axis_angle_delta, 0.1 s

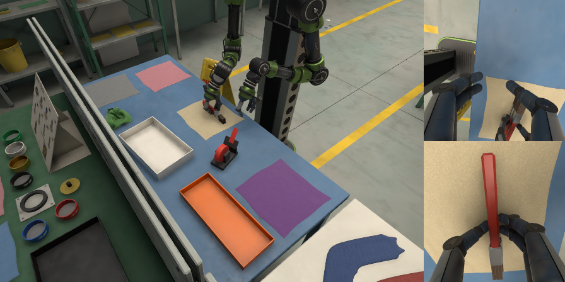R 409 6 18, 0 0 -100, -100 3 0, 10, tips 0 -14 146, 12 14 147, -12 14 147. L 326 172 77, 0 0 -100, 100 6 0, 39, tips 0 29 145, 12 -28 146, -12 -28 146. Base. Camera 1062 915 944, -40 -57 -72, -80 60 -3

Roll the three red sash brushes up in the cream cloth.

right position: 0.0 0.0 0.0; gripper: 0.0; thumb: 0.0 0.9 -0.3; index: 0.0 -0.7 -0.2; middle: 0.0 -0.9 -0.3
left position: 0.0 0.0 0.0; index: 0.0 0.1 0.0; middle: 0.0 0.0 0.0
base: 0.0 0.0 0.0
